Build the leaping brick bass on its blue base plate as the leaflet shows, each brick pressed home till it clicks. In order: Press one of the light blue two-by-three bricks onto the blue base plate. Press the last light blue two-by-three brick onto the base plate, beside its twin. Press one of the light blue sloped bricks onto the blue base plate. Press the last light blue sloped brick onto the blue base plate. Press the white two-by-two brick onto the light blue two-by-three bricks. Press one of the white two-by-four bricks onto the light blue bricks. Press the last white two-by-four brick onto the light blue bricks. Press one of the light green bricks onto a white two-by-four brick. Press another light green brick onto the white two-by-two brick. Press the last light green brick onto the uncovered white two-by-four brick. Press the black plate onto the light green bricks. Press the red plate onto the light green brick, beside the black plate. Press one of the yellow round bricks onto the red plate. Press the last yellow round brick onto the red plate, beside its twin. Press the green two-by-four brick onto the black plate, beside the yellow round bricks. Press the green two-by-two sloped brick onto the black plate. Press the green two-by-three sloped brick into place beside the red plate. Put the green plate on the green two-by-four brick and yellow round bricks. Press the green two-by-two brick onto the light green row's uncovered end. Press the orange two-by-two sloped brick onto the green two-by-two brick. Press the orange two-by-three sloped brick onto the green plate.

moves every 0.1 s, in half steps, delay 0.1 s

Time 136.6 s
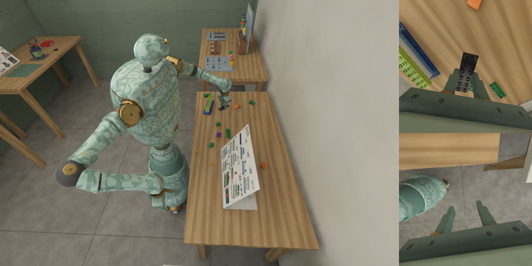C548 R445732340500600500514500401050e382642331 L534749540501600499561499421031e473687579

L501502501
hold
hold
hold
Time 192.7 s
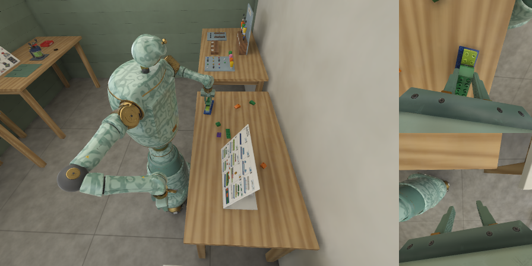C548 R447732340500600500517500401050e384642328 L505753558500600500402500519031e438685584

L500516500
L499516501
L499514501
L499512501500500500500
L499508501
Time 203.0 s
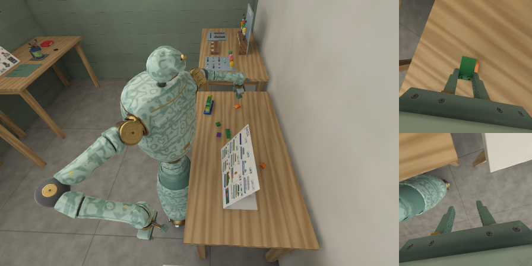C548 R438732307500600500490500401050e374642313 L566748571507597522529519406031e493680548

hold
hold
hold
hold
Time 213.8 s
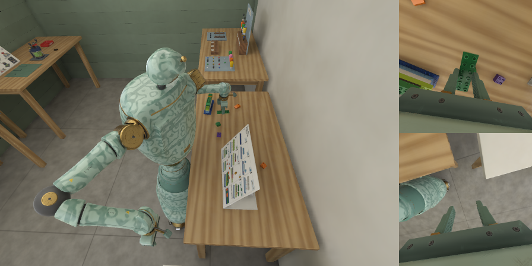C548 R441731304500600500492500400050e377642308 L532746526501600500511500401031e461696530

L461476604500422500500e467476505
L458476609500422500500e471474507
L454478613500422500500e475472508
L448486613500422500500e478478506
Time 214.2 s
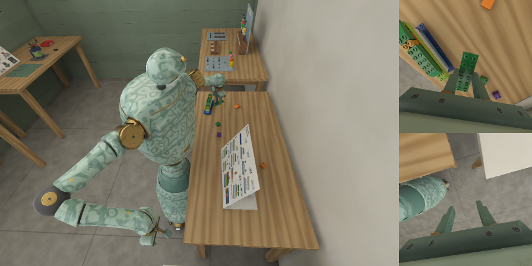C548 R441731304500600500492500400050e377642308 L524742548500600500563500422031e454690532

L443494610500422500500e481482503
L441504596500428500500e485492498
L442518576500438500500
L455530548500456500500
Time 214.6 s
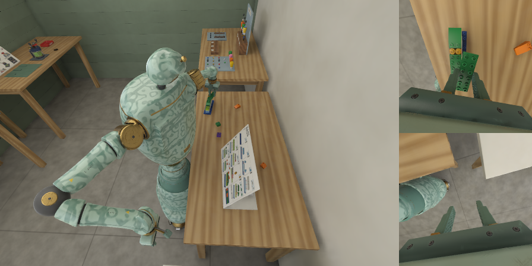C548 R441732304500600500492500400050e377642308 L512741569500600499594500466031e450686533

L476534521503478500500
L494528505503494500500
L500516500
hold
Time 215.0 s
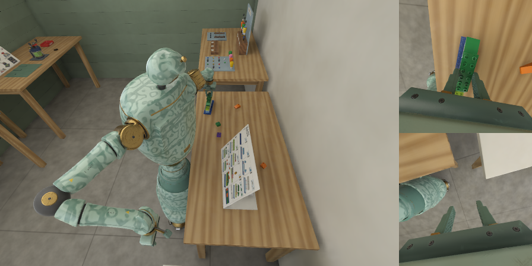C548 R441731304500600500492500400050e377642308 L507747573500600500598500480031e449689530

hold
hold
L502504493
L502508490
L502510493
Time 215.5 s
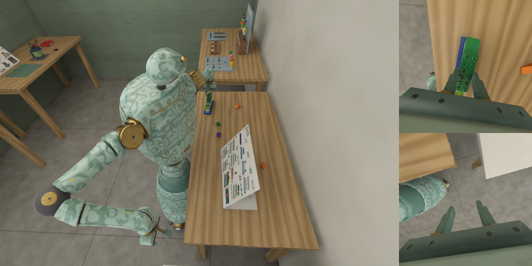C548 R441731304500600500492500400050e377642308 L507748573500600500598500480031e449689530

L501508501
L501506504
L501506504
L499506501
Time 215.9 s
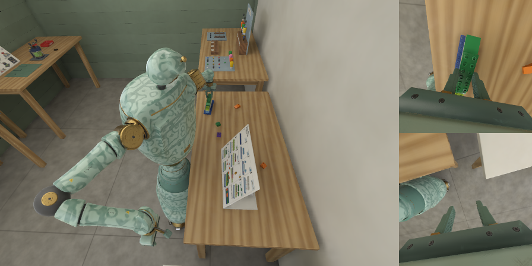C548 R441731304500600500492500400050e377642308 L507750572500600500598500480031e450690530

L499508501
L500506500
L500502500
hold
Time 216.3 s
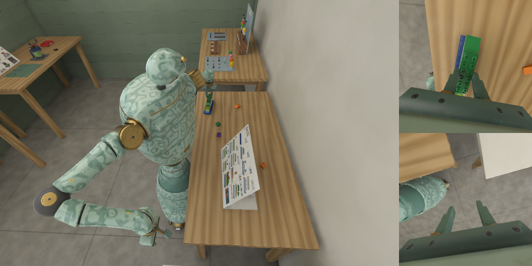C548 R441732304500600500492500400050e377642308 L507750572500600500598500480031e450690530

hold
hold
L500502500500500500510
hold
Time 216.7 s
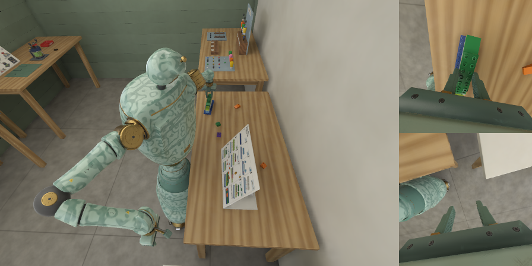C548 R441732304500600500492500400050e377642308 L507750573500600500598500480031e450690530

hold
hold
L500492500
L500478500
L500474500e497490505
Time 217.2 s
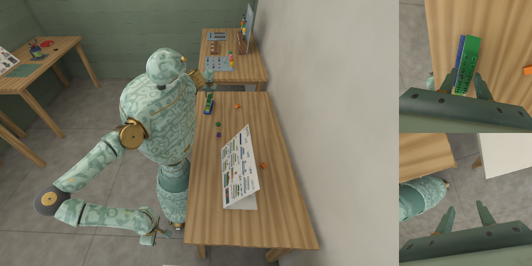C548 R441731304500600500492500400050e377642308 L508750572500600500598500480041e450690530

L500482500
hold
L500498500
L500500500500500500467
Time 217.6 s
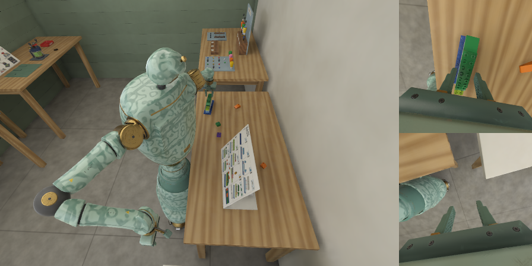C548 R441731304500600500492500400050e377642308 L508746573500600500598500480041e449689530

hold
hold
hold
hold
L500506500
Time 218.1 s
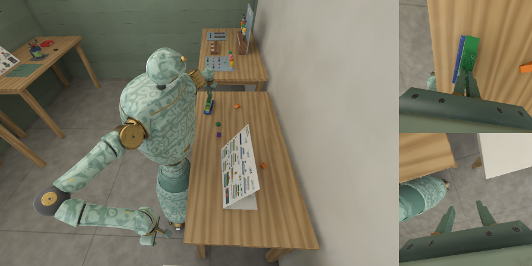C548 R441731304500600500492500400050e377642308 L508746573500600500598500480006e449689530

L500514500
L500518500
L500518500
L500522500
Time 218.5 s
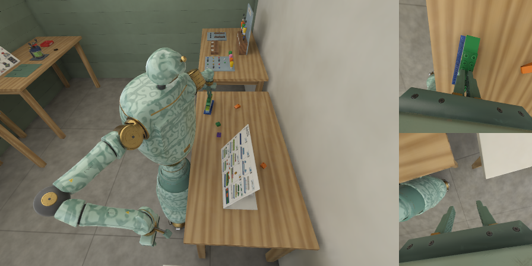C548 R441732304500600500492500400050e377642308 L508748572500600500598500480006e449690530

L499526501
L499530501
L499532501
hold
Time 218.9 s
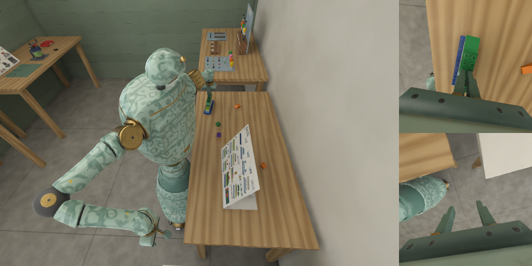C548 R440732303500600500492500400050e377642308 L508748572501600501598500480006e450690530

L499528501
L500514500
L500500500
L500498500
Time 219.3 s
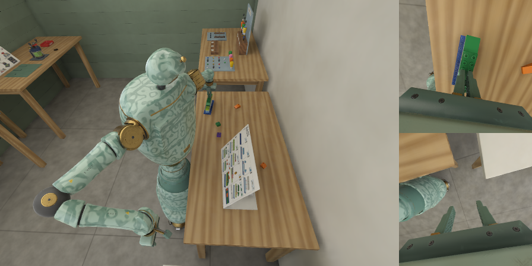C548 R441732304500600500492500400050e377642308 L508749573500600500598500480006e450690530

hold
hold
L500498500
hold
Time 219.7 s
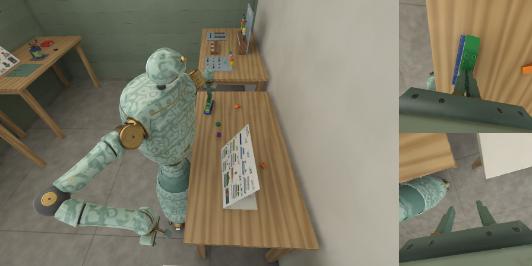C548 R441732304500600500492500400050e377642308 L507748572500600500598500480006e449690530

hold
hold
L499498501
hold
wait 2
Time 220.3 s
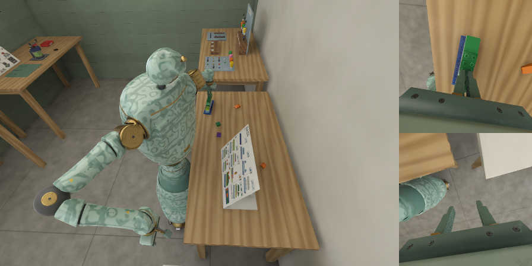C548 R441731304500600500492500400050e377642308 L507748573500600500598500480006e449689530

L501482499500500500540e500496503
L506468492500502500540
L523468466500514500535
L541478434499530501500
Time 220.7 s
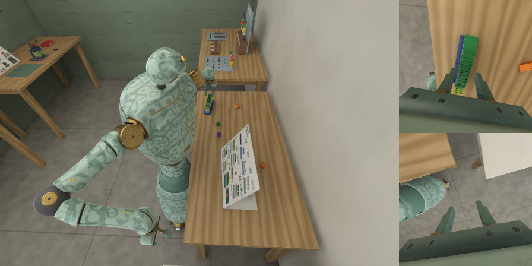C548 R441731304500600500492500400050e377642308 L508744572500600500598500479048e449688530

L554494404499544501500e508508500
L558508384500554500500e513522491
L553520373500562500500e515530484
L542530369500566500500e517532480
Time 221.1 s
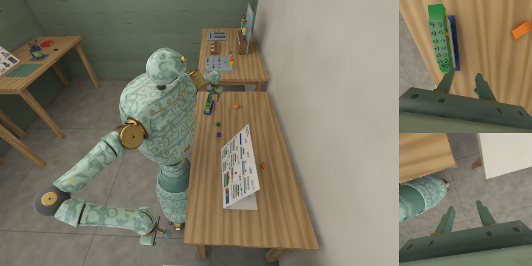C548 R441731304500600500492500400050e377642308 L519743551500600501586500448048e450689530

L530542371499566501500e516540473
L523552375499564501500
L515562388500558500500
L510568408499548499500
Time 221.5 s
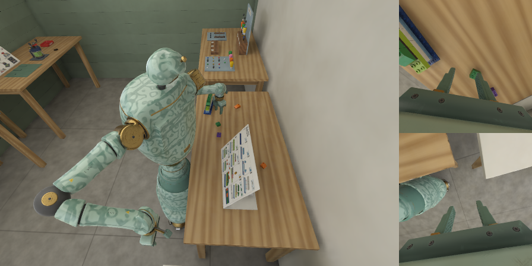C548 R441732304500600500492500400050e377642308 L525753525500600501553501415048e453697525

L503560444499530499500
L501546477
L500526494500502500500
L500508500
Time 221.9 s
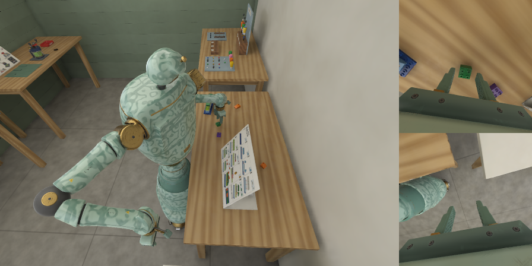C548 R441731304500600500492500400050e377642308 L526764515500600500536500407048e454703518

hold
hold
L492506497499498501500
L483514493499494501500
L488524495
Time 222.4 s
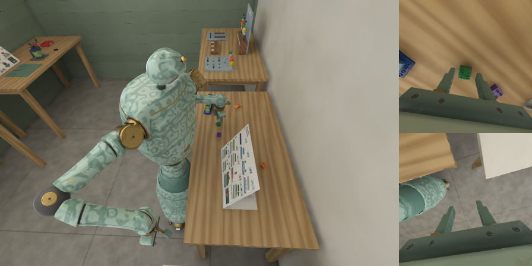C548 R441731304500600500492500400050e377642308 L526765514500600500537500407048e453703517

L494530500e497510481
L500526500
L500518500500500500460
L500510500500500500460
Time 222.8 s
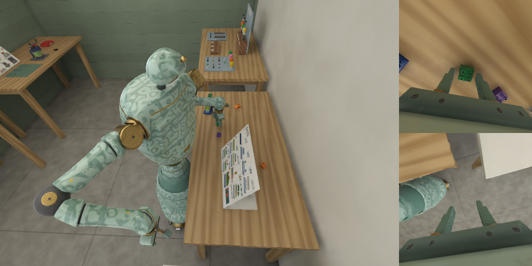C548 R441731304500600500492500400050e377642308 L524770514500600500539500408048e452705514

L500504500500500500460
hold
L500498500
L500486500
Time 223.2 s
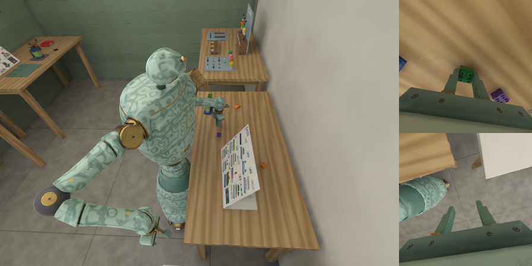C548 R441732304500600500492500400050e377642308 L524771514500600500539500408031e453705514

L500466503500498500500
L501438513500488500500
L500416527500474500500
L493412555499454501500
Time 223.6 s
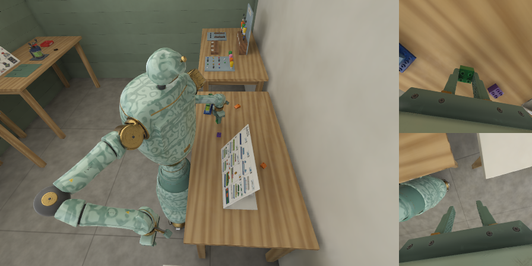C548 R441732304500600500492500400050e377642308 L524762515500600500544500410031e452703516

L481418578499438501500e486460539
L465428590499432501500e473454532
L451440595501432501500e460452522
L434456594501432501500e450456504
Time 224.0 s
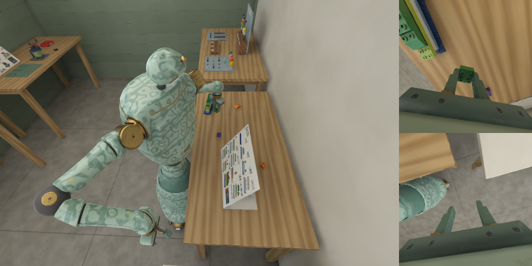C548 R441732304500600500492500400050e377642308 L519746531500600499577500437031e449696524

L425474588501434499500e447468486
L431502570501446499500e458490471
L446526548501460499500
L470536524500478500500
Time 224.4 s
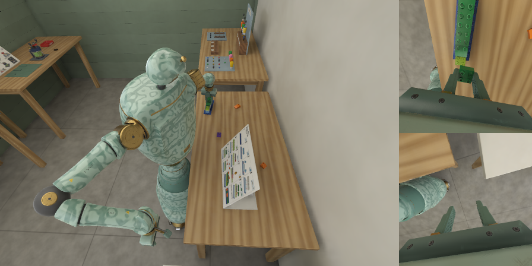C548 R441732304500600500492500400050e377642308 L506742546500600500596500471031e439689522

L490534509
L499520501
hold
hold
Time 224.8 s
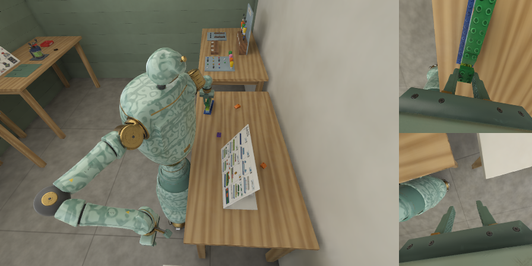C548 R441731304500600500492500400050e377642308 L503749549500600499598500481031e438692518

hold
L503510500
L503520500500502500500
L504522502
L501518501
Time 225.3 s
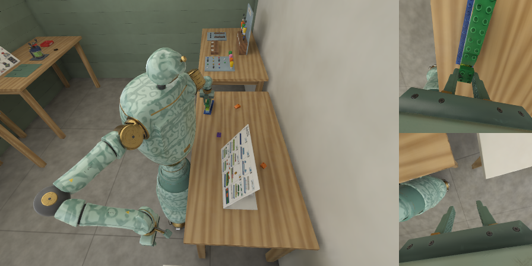C548 R441731304500600500492500400050e377642308 L503751549500600499598500480031e439693517

L500514503
L500510503
L500506503
L499506501
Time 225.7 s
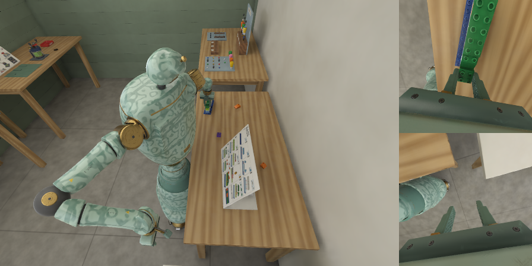C548 R441732304500600500492500400050e377642308 L503754550500600499598500480031e440695516

L499510501
L500512500
L500514500e505514488
L500518500e505514488
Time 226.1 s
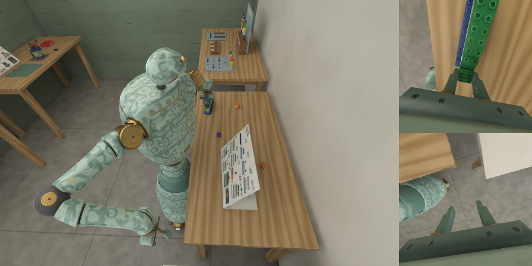C548 R441732304500600500492500400050e377642308 L503755550500600500598500479031e440695516

L500514500500500500500
L500512500
L500506500
L500502500
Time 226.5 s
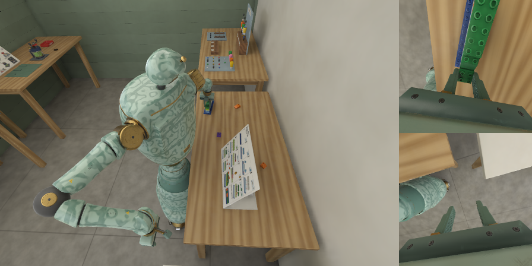C548 R441732304500600500492500400050e377642308 L503755550500600500598500479031e440696515

L500500500
hold
hold
L500500500500500500514
hold
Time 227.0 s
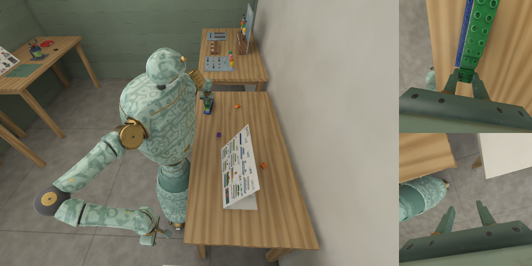C548 R441732304500600500492500400050e377642308 L503755550500600500598500479031e440696515

hold
hold
L500494500500500500504
L500486500
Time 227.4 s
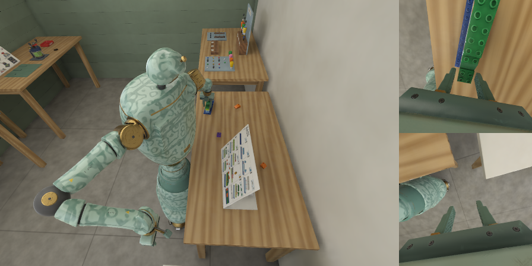C548 R441731304500600500492500400050e377642308 L503756550500600500598500479045e440696515

L501472499
L502454496
L514444485500506500500
L536446465500512500500e509476535
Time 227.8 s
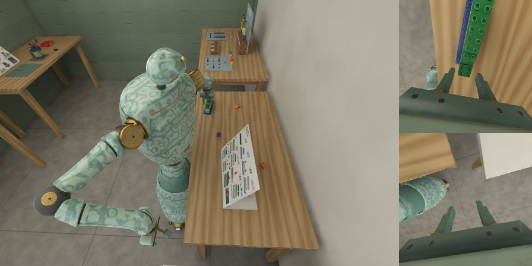C548 R441731304500600500492500400050e377642308 L503750549500600500598500480049e439693517

L563458441499520501500e530490540
L582476424499526501500e551502545
L594492416499532499500e570512545
L598500415500534497500e584520540
